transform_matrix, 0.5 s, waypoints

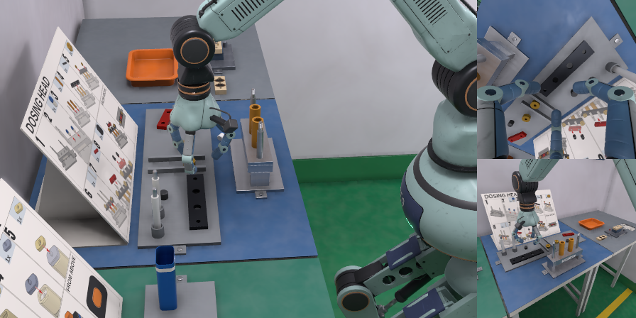R 496 57 95, -1 -1 -100, 96 28 -1, 56, tips 0 -36 138, 31 18 138, -31 18 138. Camera 457 1102 811, -3 -82 -56, -100 3 1
matrix: -0.281 0.960 -0.008 0.496 0.960 0.281 -0.015 0.057 -0.012 -0.012 -1.000 0.095; gripper: 0.056; thumb: 0.000 -0.036 0.138; index: 0.031 0.018 0.138; middle: -0.031 0.018 0.138

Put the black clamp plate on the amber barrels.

matrix: -0.062 0.998 -0.005 0.509 0.998 0.062 -0.007 0.072 -0.006 -0.005 -1.000 0.034; index: 0.031 0.019 0.138; middle: -0.032 0.018 0.138
